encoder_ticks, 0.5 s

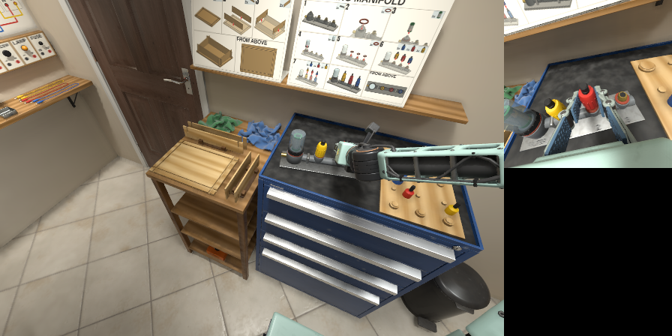R joints 44 52 66 124 -143 44 -69, 652 100 102, 83 13 -55, 16 -99 0, 32. Torso joints 429. Base. Camera -6 167 606, 63 28 -72, 40 -92 0
2545,2640,2803,3456,416,2549,1267,32,429,0,0,2048

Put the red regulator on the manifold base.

2534,2662,2789,3453,392,2562,1275,21,429,0,0,2048
